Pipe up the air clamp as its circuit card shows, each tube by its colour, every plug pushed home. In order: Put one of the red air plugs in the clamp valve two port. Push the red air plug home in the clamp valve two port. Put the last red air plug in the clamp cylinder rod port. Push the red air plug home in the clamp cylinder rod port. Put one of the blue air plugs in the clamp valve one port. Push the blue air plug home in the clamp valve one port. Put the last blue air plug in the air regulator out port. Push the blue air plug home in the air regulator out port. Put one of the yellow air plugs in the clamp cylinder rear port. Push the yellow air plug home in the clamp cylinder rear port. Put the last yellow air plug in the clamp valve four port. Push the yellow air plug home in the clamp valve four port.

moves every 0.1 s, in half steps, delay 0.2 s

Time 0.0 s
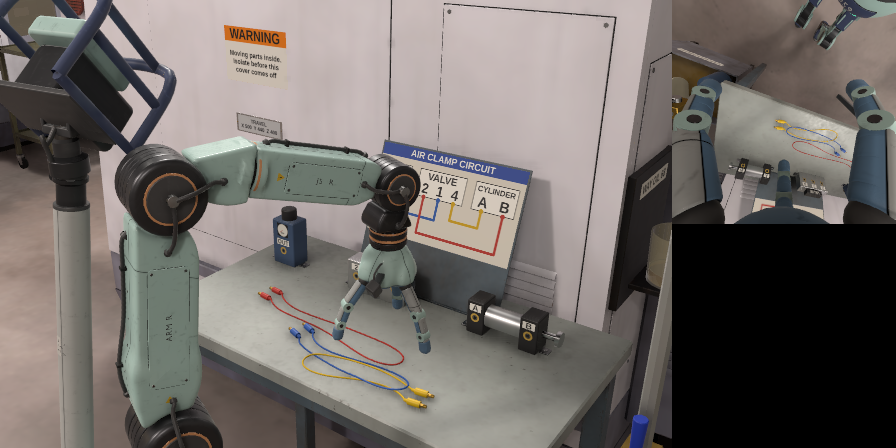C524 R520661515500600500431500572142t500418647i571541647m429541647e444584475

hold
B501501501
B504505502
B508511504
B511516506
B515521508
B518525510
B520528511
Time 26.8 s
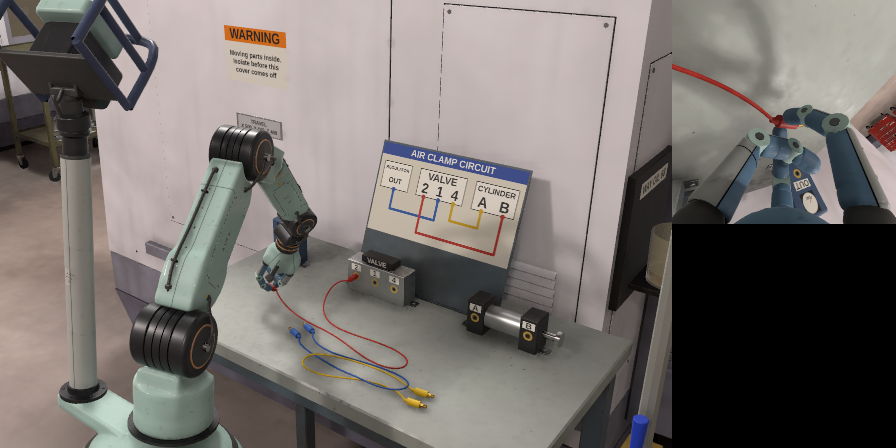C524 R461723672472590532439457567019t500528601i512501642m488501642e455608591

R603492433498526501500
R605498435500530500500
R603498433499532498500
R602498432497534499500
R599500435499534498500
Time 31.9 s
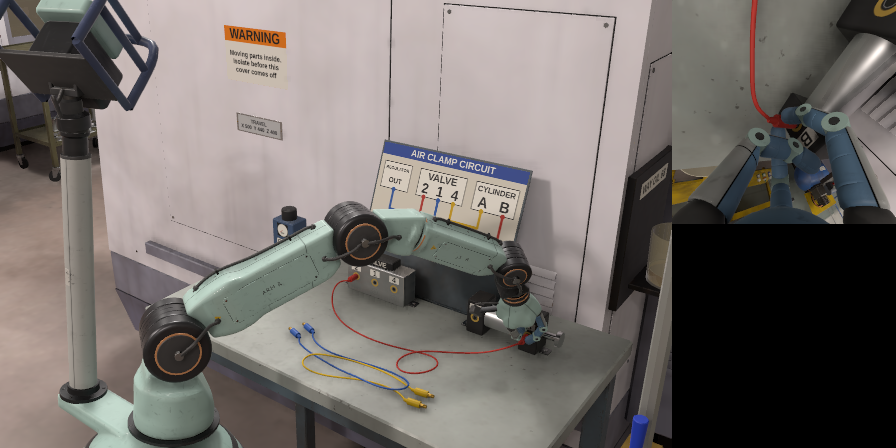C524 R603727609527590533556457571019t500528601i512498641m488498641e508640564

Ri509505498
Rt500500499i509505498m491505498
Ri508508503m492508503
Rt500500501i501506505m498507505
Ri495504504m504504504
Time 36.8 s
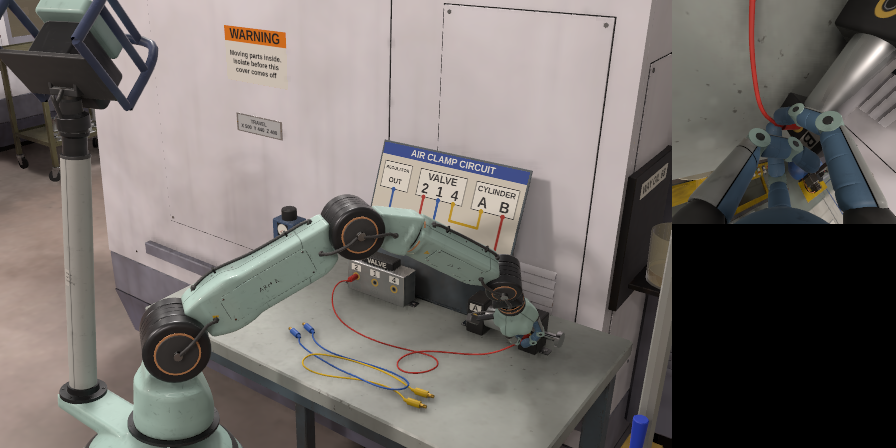C524 R602728608533585542552447567017t500528602i509494639m492494638e506635562

Rt500500499i480500488m520499488
hold
Ri480498487m520497487
Rt500500501
Ri503504501m498503501
Ri509505499m491505499
Ri509505499
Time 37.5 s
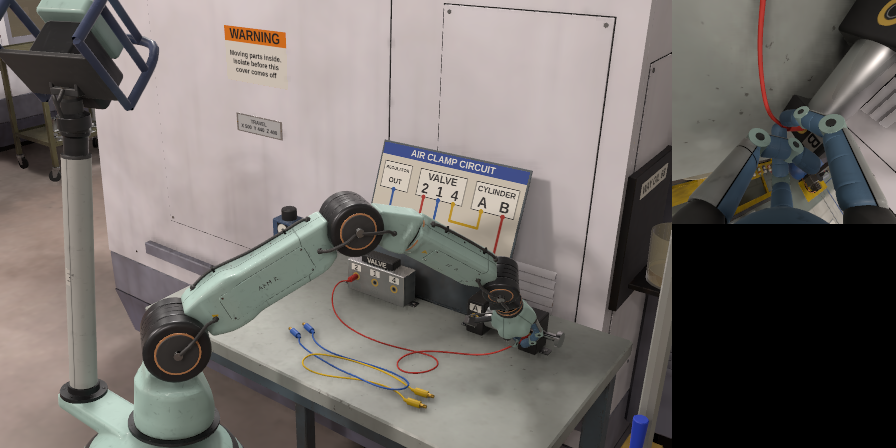C524 R602728607533585542552447567015t500528602i509499641m492498640e506634561

Ri509505498m491505498
Rt500500499i514510503m487510503
Ri509509506m491510506
Ri504507506m496507506
Ri499504504m500504505
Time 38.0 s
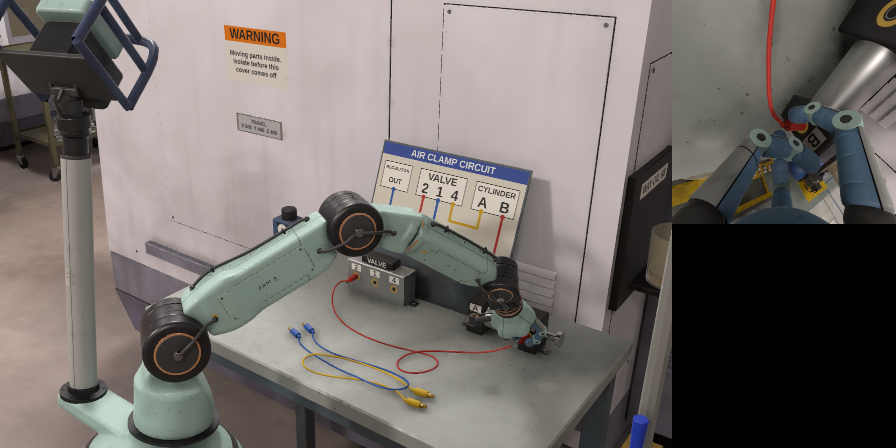C524 R601728606533585542552447567033t500528602i522507641m479507640e506634561

hold
Rt500500501
hold
hold
R487472484
R470446469500498500500
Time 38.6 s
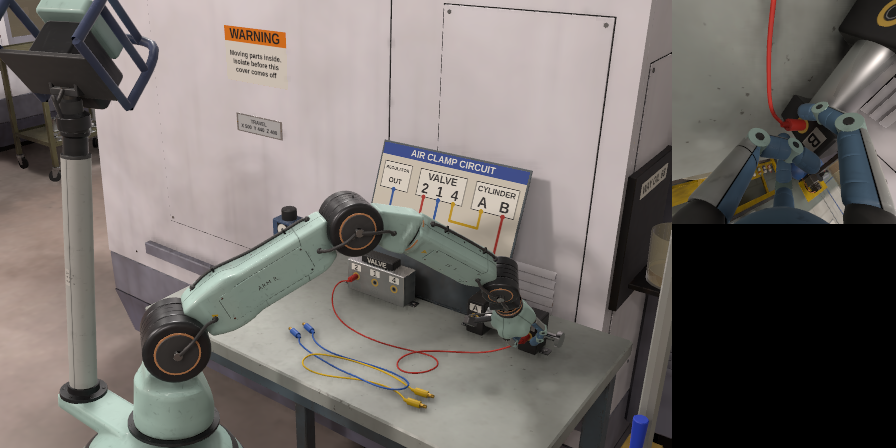C524 R601728606533585542552447567038t500528602i524513646m477513646e506634561

R440438463500490500500
R411448471499482503500
R393468497497474503500
R382486523497468503500
R380496539497462503500
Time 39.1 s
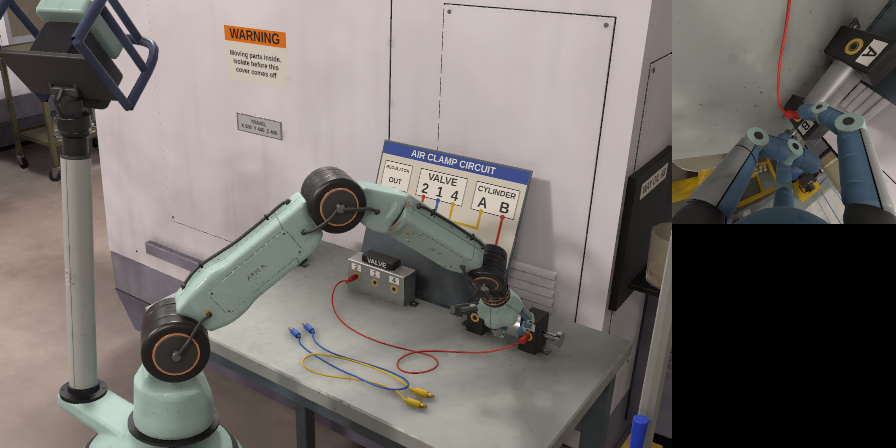C524 R583715600528585545544447573038t500528602i523513646m477513646e493615557

R381498543496460501500
R380500545494456502500
R379500548495454504500
R381500547495454504500
R383500546494454502500
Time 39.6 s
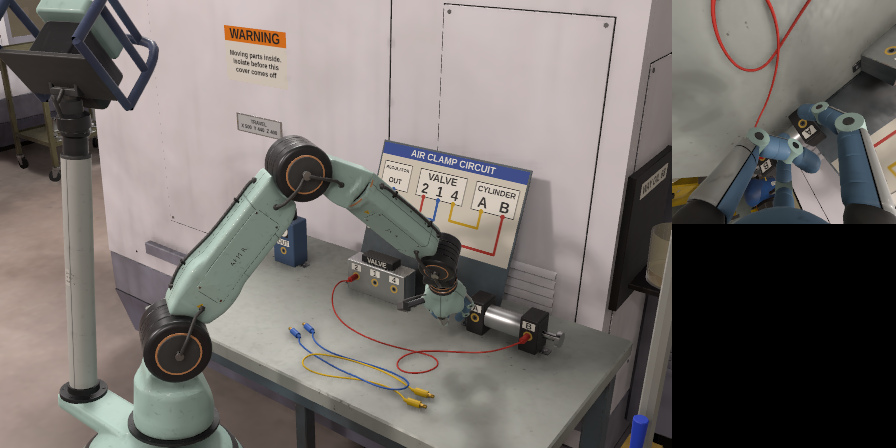C524 R553714610511587548517451585038t500528602i523513646m477513646e479604560

R383500546496454500500
R382502549496454501500
R379504548494456502500
R381506547496460500500
R380512545497464499500
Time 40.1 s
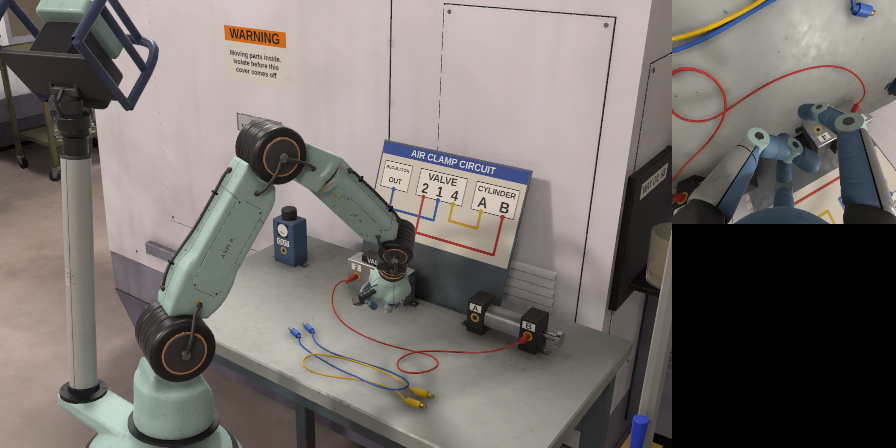C524 R516714624489589543477455586038t500528602i523513646m477513646e468599565

R385520541496468501500
R403526532498476501500
R425528523500484500500
R452522515501492502500
R472514507499496503500
